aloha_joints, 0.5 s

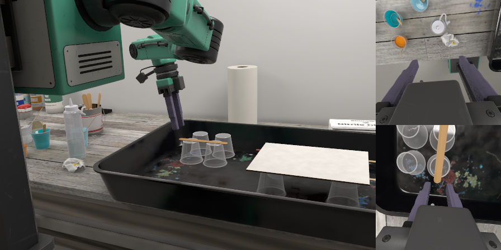R joints 69 4 -83 65 64 -95 148, 522 -25 114, -1 -18 -98, -100 -3 1, 30. L joints -11 116 22 124 116 -84 40, 393 303 314, 0 0 -100, 0 -100 0, 80. Torso joints 809. Camera -423 -490 400, 88 40 -27, 41 -91 -4
[-0.192, 2.021, 0.389, 2.157, 2.031, -1.467, 0.693, 1.00, 1.210, 0.077, -1.448, 1.135, 1.119, -1.662, 2.584, 0.38, 0.809]

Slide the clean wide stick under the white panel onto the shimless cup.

[-0.191, 2.020, 0.389, 2.154, 2.033, -1.468, 0.691, 1.00, 1.197, 0.045, -1.454, 1.075, 1.103, -1.624, 2.598, 0.38, 0.809]
